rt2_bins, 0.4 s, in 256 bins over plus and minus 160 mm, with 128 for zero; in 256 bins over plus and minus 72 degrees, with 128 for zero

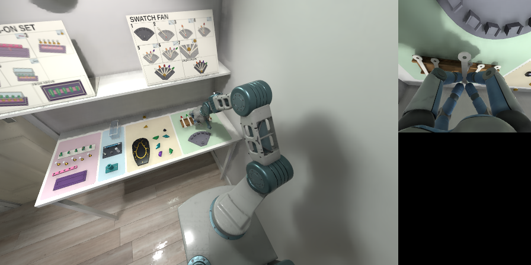R 666 -46 62, 57 15 -81, 38 83 42, 14, tips 0 -18 156, 18 0 156, 0 15 154, -15 0 154. Base. Camera 13 140 727, 61 -19 -77, -30 -95 0

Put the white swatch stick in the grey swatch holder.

0 96 143 130 130 125 154 255 128 130 127 126 128 127 128 125 127 131 128 127 128 128 128
